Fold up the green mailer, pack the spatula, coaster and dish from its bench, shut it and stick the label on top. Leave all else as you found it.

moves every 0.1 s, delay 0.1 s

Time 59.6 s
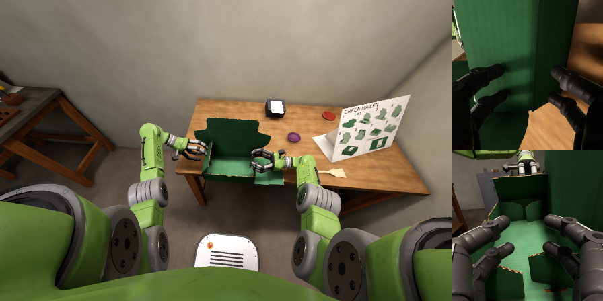C555 R531665348401506511511504599039t518473647i518527647m482527646r482475646e567620283 L466665357582557495443582504052t519534647i518466647m482467647r482533647e437620288

L516506500500500513500t500488497i500518496m500517496r500483496
L511505500501499518500t500488497i500518496m500517496r500483496
Rr500498501 L508505500501499520500t500502501i500497501m500497501r500503501
L507504500501500521500i500492503m500492503r500506502
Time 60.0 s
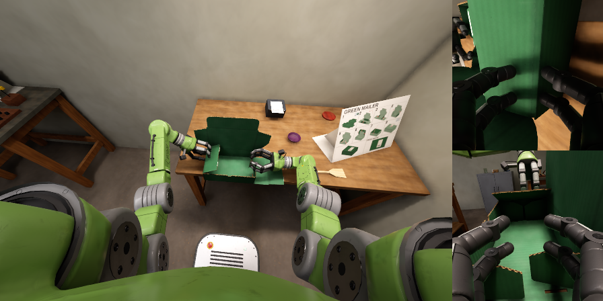C555 R530665348401505511511504599039t518473647i518527647m482528647r482474646e567620284 L471667357569572496428569506026t519522644i518480643m482482643r482522645e442621285

L507505500501500521500t500507503i500489504m500488504r500507503
Rm500508501 L506505500501500521500t500501501i500494502r500502501
Rr500499500 L505507500501499521500t500497500i500504500m500504500r500495499
L505507501501499521500t500492498i500511498m500513497r500488497
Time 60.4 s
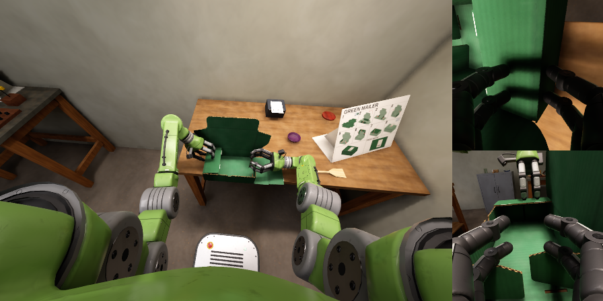C555 R530665348401505511511504599039t518473647i518527647m482528647r482473647e567620284 L473668357546589497412546507041t519528647i518471646m482471647r482528647e447621283

L504510501501499521500t500499500i500501501m500502500r500499500
L504512501501500521500i500500501
L504517500501500520500
Rm500507501 L503521500501500518500i500499500
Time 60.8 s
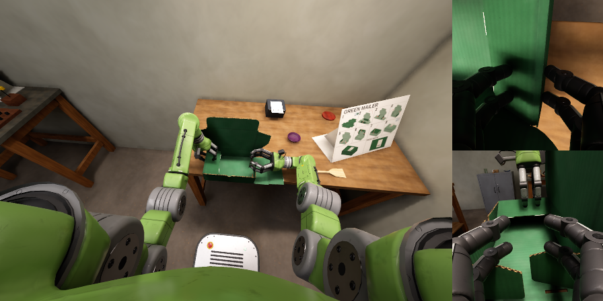C555 R530665349401505511511504599039t518473647i518527647m482528647r482472647e567620284 L474671357523597499403523507036t519526646i518474647m482475646r482526646e452621282

L501524501501499515500
L500525501501499511500t500498499i500503499m500503499r500498499
Rm500507501 L498520501500499505500t500493499i500510498m500510498r500490498
L496509501500500499500
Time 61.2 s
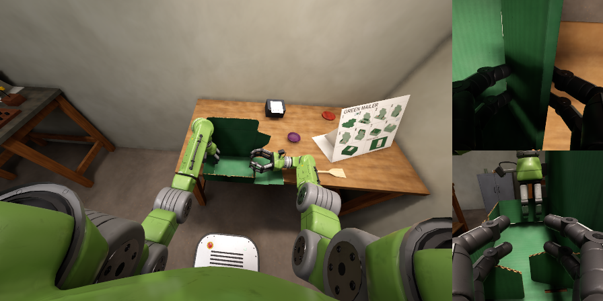C555 R530665348401505511511504599039t518473647i518527647m482528647r482472647e566620284 L474680356502600500400502507036t519526646i518474646m482474646r482526646e456624282

L495502501500500495500t500493498i500509498m500509498r500490498
L496500501499500494500t500493498i500509498m500509498r500489498
L496500502499500494500t500492498i500510497m500510497r500489497
L496499502499500494500t500492498i500510497m500510497r500489497
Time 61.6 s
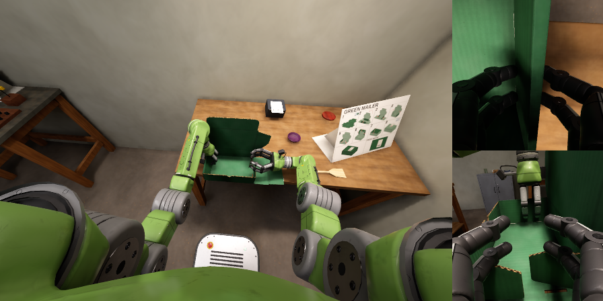C555 R530665348401505511511504599039t518473647i518527647m482528647r482472647e567620284 L472681356508600500401508507021t519520645i518482645m482482645r482519645e455625281

Rr500501500 L496498501500500494500t500492498i500510497m500510497r500488496
L496498501500500494500t500492498i500510497m500510497r500487496
L497499501499500492500t500492498i500510497m500510497r500487496
L498499501499500489500t500492498i500510497m500510497r500487496
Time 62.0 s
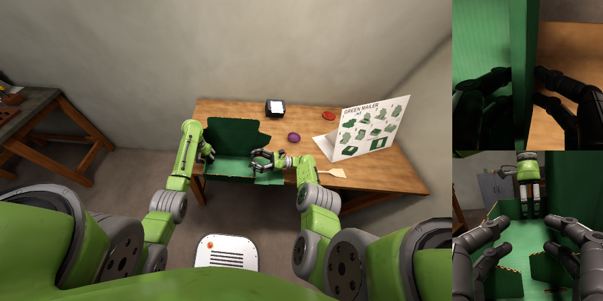C555 R530665348401505511511504599039t518473647i518527647m482528647r482472647e567620284 L471681356517599499402517507007t519513644i518490643m482490643r482512644e453625281

L498498501499500488500t500491497i500511496m500511496r500486495
L498498501499500488500i500513495m500512495r500485494
L499499502499500488500t500491496i500515493m500514493r500484493
Rr500501500 L499499502499500488500t500490496i500516492m500516492
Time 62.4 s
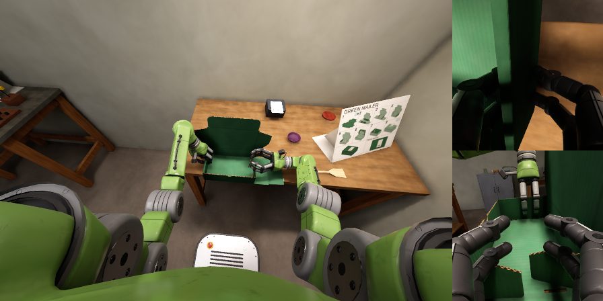C555 R530665348401505511511504599039t518473647i518527647m482528647r482472647e567620284 L470680356533594498406533507006t519511644i518489645m482489645r482511644e450625281

L499499501499500491500t500490495i500518491m500518491r500483492
L500499501t500489495i500519490m500519490r500482491
Li500521488m500521488r500480490
Lt500488495i500523488m500523488
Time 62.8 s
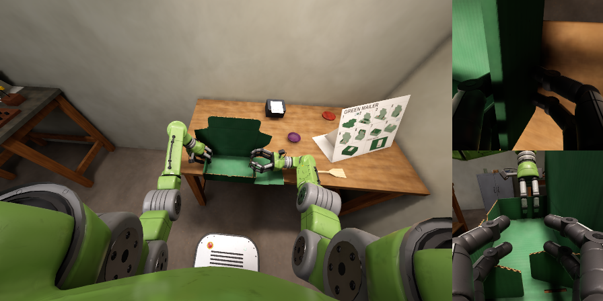C555 R530665348401505511511504599039t518473647i518527647m482528647r482472647e567620283 L470680357542591497409542506005t519510644i518489645m482489645r482511644e448624282

Rm500506501 Lt500487494i500524487m500524487r500478489
Rm500506500 Li500525486m500525486
Rr500502500 Lt500486493i500526485m500526485r500476488
L500499500i500527484m500527484r500475487
L500498499499501498500t500484492i500528483m500528483r500474486
L500500499i500529482m500529482r500473485
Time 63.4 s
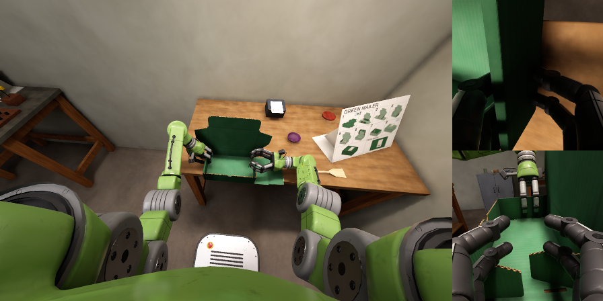C555 R530665348401505511511504599039t518473647i518527647m482527646r482472647e567620283 L470679356541591498409541506005t519510644i518489645m482489645r482511644e448624281

L500504500t500483491i500530480m500530481r500472484
L500506500i500532479m500531480r500471483
Rr500501499 L500507500t500482490i500533478m500532479r500470482
L501507500i500533477m500533478r500469482
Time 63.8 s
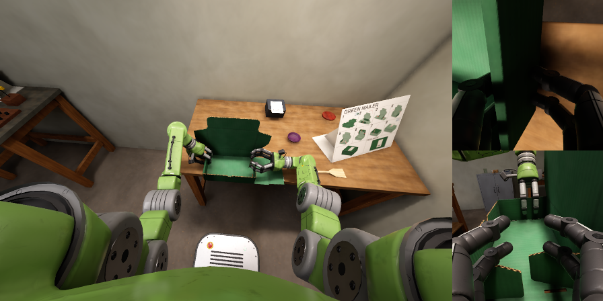C555 R530665348401505511511504599039t518473647i518527647m482527646r482473647e567620283 L470681356542591497409542506004t519510644i518489645m482489645r482511644e448625282

L501507500
Rm500507501 L501508500
hold
hold
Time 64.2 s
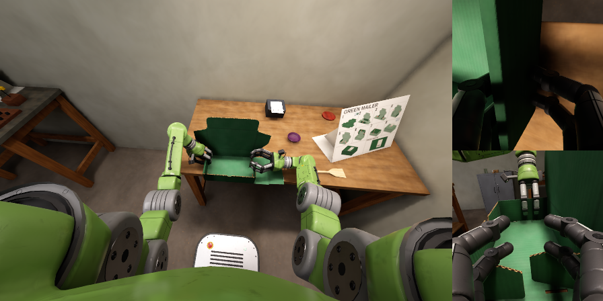C555 R530665349401505511511504599039t518473647i518527647m482528646r482474646e567620284 L470682357542591498410542507004t519509643i518489645m482489645r482510643e447625282

R497498498496499494500t500498500i500502500m500508501r500497501e492504486 Lt500483491r500471483e500503501
R492487497497499488500i500503500e484505473 Lt500484492i500533478m500532479r500472484e500504501
R476482496498499486500r500497501 L501507500t500483490i500531480m500531480r500471483
R460483493500499486500m500501500
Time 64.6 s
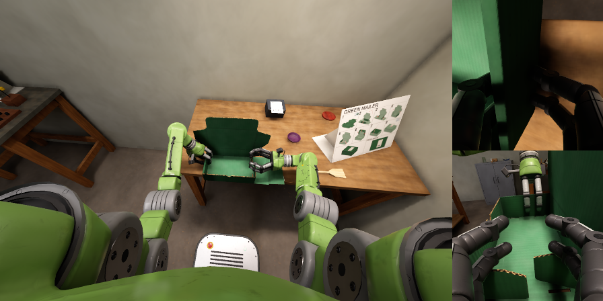C555 R528663347402516510511504599042t518471647i518529647m482535647r482471647e563621277 L470682356542591497410542507004t519509643i518489645m482489645r482510643e447626281

R450487489501499486500m500496500r500499500 Lt500483491i500529482m500529482r500472484
R448489488502499487500m500494500
R449492488501500491500m500495500
R450495487501501495500m500497499
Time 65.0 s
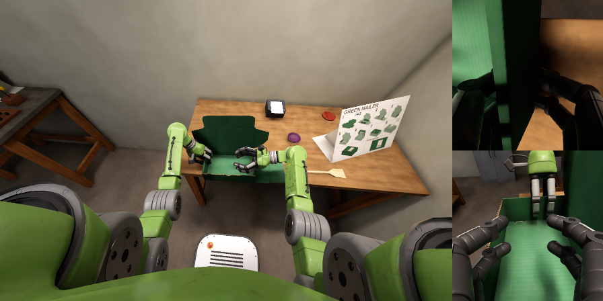C555 R508658342407535509510501599043t518471647i518530647m482532648r482470647e553621264 L470682357543590497410543507004t519509643i518489644m482489644r482510643e447626281

R450499484501503501500
R450502482502506506500
R451504482502507510500
R451505483502507510500
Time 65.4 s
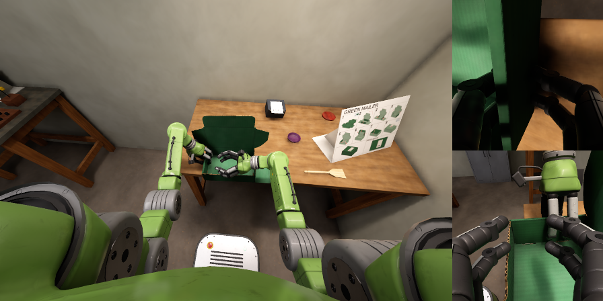C555 R487658336407533515516500599043t518471647i518530647m482530647r482470647e547623253 L470682357542590497410543507004t519509643i518489644m482489644r482510643e447626281

R452505489501505507500
R455507496501502504500
R472510500 Lt500484491i500528483m500528483r500473484
R489514501
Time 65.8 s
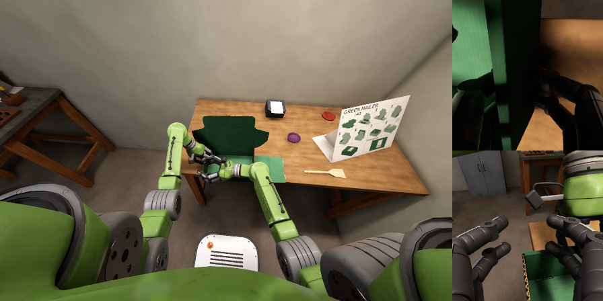C555 R470659333405525520521500598043t518471647i518530647m482530647r482470647e546626247 L470682357542590497410543507004t519509643i518489644m482489644r482510643e447626282

R500516500500501501500
R501516500
R501516500
R501520498
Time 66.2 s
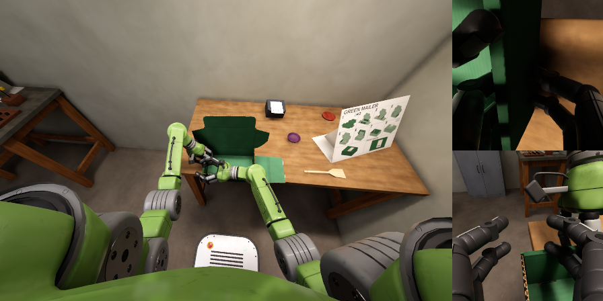C555 R467664333405523521521499598043t518471647i518530647m482528646r482470647e545628249 L470682357542591497410543507004t519509643i518489644m482489644r482510643e447626282

R501520497m500503501
hold
Rm500506502
hold
